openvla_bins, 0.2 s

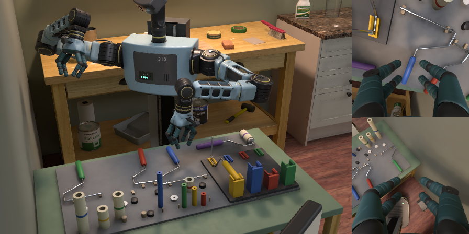R -414 -171 1656, -15 99 -5, -95 -13 28, 37, tips 19 -27 131, 19 27 131, -19 27 131, -19 -27 131. L 18 97 1633, -7 90 43, -79 22 -57, 35, tips 19 26 131, 19 -26 131, -19 -26 131, -19 25 131. Base. Camera 950, -1 -89 -46

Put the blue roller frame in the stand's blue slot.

128 128 128 128 128 128 85 128 128 128 128 128 128 128 128 128 128 128 128 120 135 138 129 156 136 81 128 128 128 128 128 128 128 128 128 128 128 128 128 128 128
